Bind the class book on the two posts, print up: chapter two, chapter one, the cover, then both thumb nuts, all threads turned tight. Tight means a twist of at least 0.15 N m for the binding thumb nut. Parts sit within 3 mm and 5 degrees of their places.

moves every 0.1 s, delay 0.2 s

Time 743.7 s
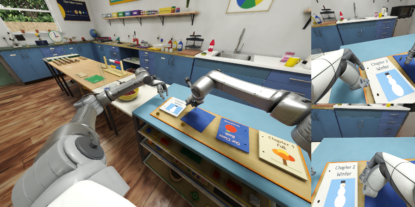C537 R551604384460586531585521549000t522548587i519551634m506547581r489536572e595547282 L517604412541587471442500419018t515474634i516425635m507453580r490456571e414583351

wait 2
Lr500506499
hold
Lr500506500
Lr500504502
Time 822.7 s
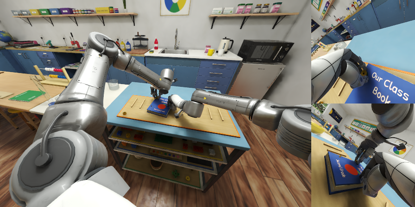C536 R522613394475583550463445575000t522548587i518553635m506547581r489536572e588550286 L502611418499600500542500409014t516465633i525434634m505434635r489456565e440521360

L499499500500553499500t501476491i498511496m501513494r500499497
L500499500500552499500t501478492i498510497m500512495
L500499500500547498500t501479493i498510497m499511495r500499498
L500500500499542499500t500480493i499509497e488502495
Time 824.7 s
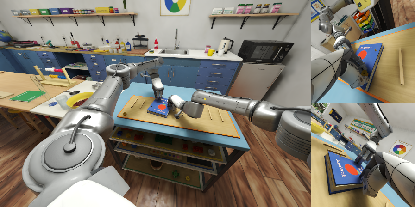C537 R522616394475583549463445575000t522548587i518553635m506547581r489536572e588552286 L502614418502600501470500595016t516465633i526434635m507434635r489453560e461551367

L500500497500538503500t500479493i498509497m500510496e557491491
L500499498500535502500t500478492m500509496
L500499498500529502500t500479492i499508497e519495496
L499499497500516502500t499481493i499508497m499508496
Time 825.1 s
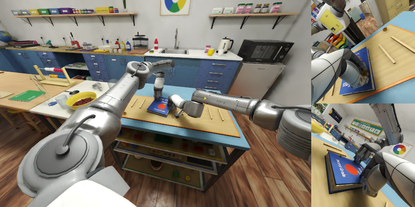C537 R522613394475583550463444575000t522548587i518554635m506547581r489536572e588550286 L502611419502600500525499597016t516466634i525434635m507434635r489453560e478546365

Lt500479493m499509496
Lt500476492i498509497m500510496
Lt500475491i498510497m500511495
Lt500485495i499506498m500507497
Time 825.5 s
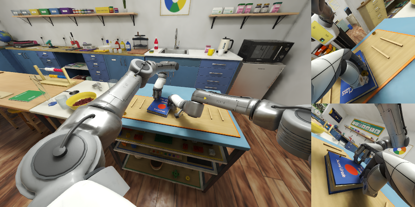C537 R522613394475583550463445575000t522548587i518553635m506547581r489536572e588550286 L502611418501600500539500592015t516466634i526434635m507434635r489453560e479544364

L499498498500499501500t500498499i500501499m499501499
L499498498500498501500t500501500i500499500m499500500
L499498497500497501500m499500500
L499498497500494501500t500501500i500499500m500499500
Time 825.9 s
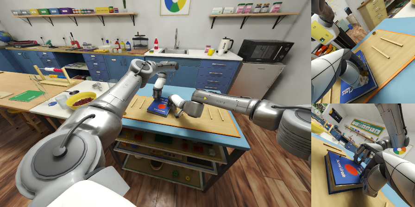C537 R522613394475583550463445575000t522548587i518553635m506547581r489536572e588550286 L502611418501600500537500593018t516467634i526433635m506433635r489453560e479545364

L500499498500488501500
L500499498500478501500t500503500i500496500m500496500
L499499498500463500500i500496500e490502501
L498500498500453500500
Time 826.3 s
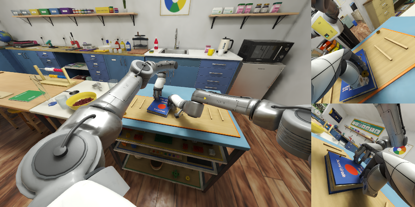C537 R521613394475583550463445575000t522548587i518554635m506547581r489536572e588550286 L502611418500600500520500598022t515469634i526431635m506431635r489453560e480546365

L497500498500449500500m500497500r500502505
L498500497500448499500i500499500r500503507e428489504
L498499498500447499500m501498500r500503507e420494497
L499498499501447499500r500501504
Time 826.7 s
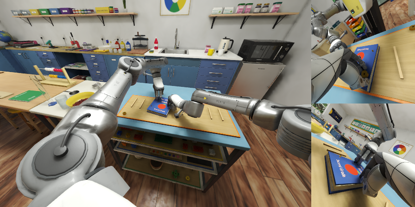C537 R521613394475583550463445575000t522548587i518554635m506547581r489536572e588550286 L502611418499600500451499587027t515471634i526428635m506428635r489455565e459541366

L500498499501447499500
L500499499501448498500r500500501
L499499499501448498500t500501500i500499500r500500502
L499500499501451499500e468475482
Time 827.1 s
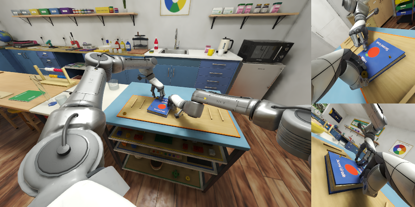C537 R522613394475583550463445575000t522548587i518554635m506547581r489536572e588550286 L502611418498600500404498528028t515472634i526428635m507427635r489456569e432534361

L500500498501459499500r500500502
L501500498501466499500
L500500499501469499500e503473492
L500499499501472499500
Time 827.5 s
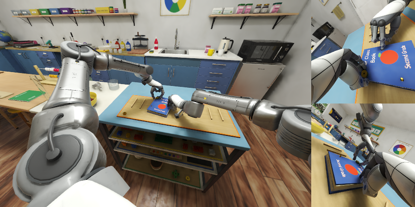C536 R522613394475583550463445575000t522548587i518554635m506547581r489536572e588550286 L502611418499600499406499467029t515472634i526427635m507427635r489456571e422524355

L500499498501476499500e503486496
L501501496500477500500e492506499
L500502497500477500500e487518501
L500500499501470500500e489522503
